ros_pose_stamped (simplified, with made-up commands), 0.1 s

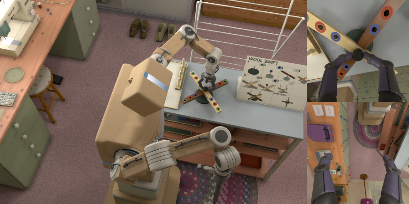R 390 -242 555, 3 0 -100, 0 100 0, 126, tips 0 -74 146, 0 74 147. L 296 519 95, -1 0 -100, 98 -21 -1, 23, tips 0 20 145, 0 -20 146. Base. Camera 246 -703 1793, -12 52 -84, 97 23 0
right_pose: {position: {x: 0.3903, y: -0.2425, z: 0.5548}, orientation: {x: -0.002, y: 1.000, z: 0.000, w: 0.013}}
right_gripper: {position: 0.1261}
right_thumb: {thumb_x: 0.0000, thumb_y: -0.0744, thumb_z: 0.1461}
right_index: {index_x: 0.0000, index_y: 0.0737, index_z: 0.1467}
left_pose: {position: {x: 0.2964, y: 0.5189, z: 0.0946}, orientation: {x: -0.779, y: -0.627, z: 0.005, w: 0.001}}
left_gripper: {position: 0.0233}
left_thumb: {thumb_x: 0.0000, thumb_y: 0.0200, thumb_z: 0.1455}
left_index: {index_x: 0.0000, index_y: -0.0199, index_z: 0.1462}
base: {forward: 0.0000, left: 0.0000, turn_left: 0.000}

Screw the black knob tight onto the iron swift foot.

right_pose: {position: {x: 0.3903, y: -0.2422, z: 0.5547}, orientation: {x: -0.002, y: 1.000, z: 0.001, w: 0.013}}
right_index: {index_x: 0.0000, index_y: 0.0736, index_z: 0.1468}
left_pose: {position: {x: 0.2966, y: 0.5189, z: 0.0949}, orientation: {x: -0.918, y: -0.396, z: 0.002, w: -0.001}}
left_gripper: {position: 0.0087}
left_thumb: {thumb_x: 0.0000, thumb_y: 0.0092, thumb_z: 0.1416}
left_index: {index_x: 0.0000, index_y: -0.0043, index_z: 0.1405}
